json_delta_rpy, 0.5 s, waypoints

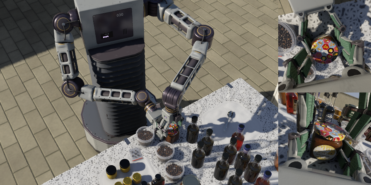R 645 126 33, 93 30 -23, 31 -95 0, 82. L 657 130 84, 1 0 -100, -38 92 0, 88. Camera 1561 -265 1419, -65 17 -74, 29 95 -4

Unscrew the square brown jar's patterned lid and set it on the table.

{"right": {"position": {"x": -0.2, "y": -0.1, "z": -0.1}, "grip": 0.55}, "left": {"position": {"x": 2.6, "y": 0.4, "z": -2.0}, "rotation": {"roll": 0.3, "pitch": 0.4, "yaw": 0.0}}}
